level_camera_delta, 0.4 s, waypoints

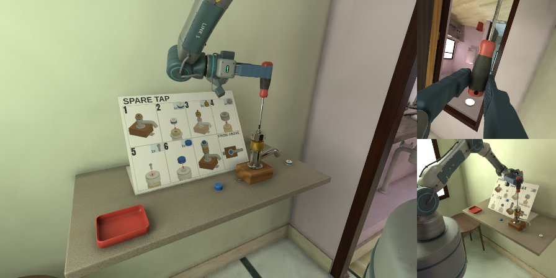R 166 33 662, 99 7 13, -13 -2 99, 31. Base. Camera 381, 1 36 93, 100 -2 0

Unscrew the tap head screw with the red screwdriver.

R496504500500482500470 B500501500
